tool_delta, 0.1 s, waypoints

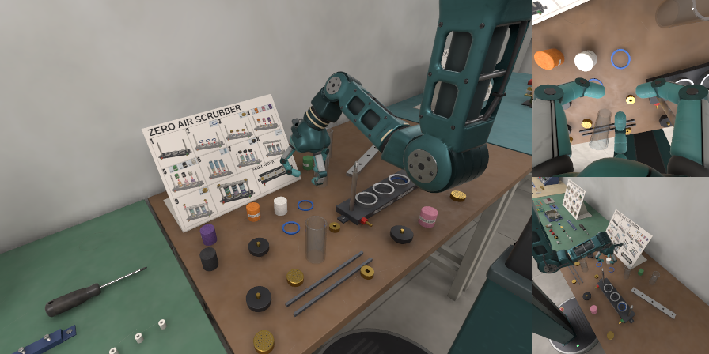R 86 415 643, 0 100 0, 97 0 -23, 49, tips 0 -33 137, 28 16 137, -29 16 137. Base. Camera 1336, -4 53 84, 100 8 0

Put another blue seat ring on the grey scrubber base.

R498497504500500500499t500500501i500500500m500500500 B500500500
